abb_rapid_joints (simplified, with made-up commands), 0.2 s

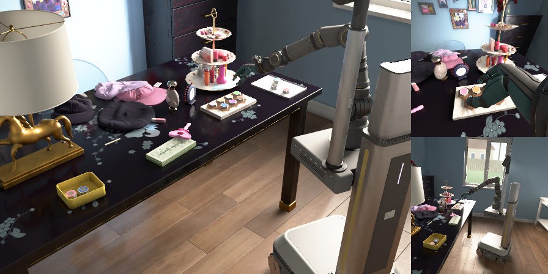R joints -4 4 28 121 14 0 42, 467 288 161, 12 69 -72, 99 -17 0, 25, tips 13 13 104, 12 65 105, 6 36 62. Torso joints 409. Base. Camera -1158 1153 988, 78 -35 -52, -41 -91 0
MoveAbsJ [-3.8,4.5,27.9,121.2,13.7,-0.1,42.2], v10, fine, tool0;
g_MoveTo 24.6;
Set_thumb [12.7,13.4,104.5];
Set_index [12.3,65.1,105.1];
Set_middle [5.6,36.1,62.1];
Set_torso [408.7];
Set_base [0.0,0.0,0.0];

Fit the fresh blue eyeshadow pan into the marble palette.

MoveAbsJ [-1.4,3.4,30.3,121.2,14.4,1.2,41.8], v50, fine, tool0;
g_MoveTo 24.7;
Set_thumb [12.4,13.2,104.7];
Set_index [12.2,64.8,105.1];
Set_middle [5.7,36.1,62.2];
Set_base [-0.1,0.0,0.0];
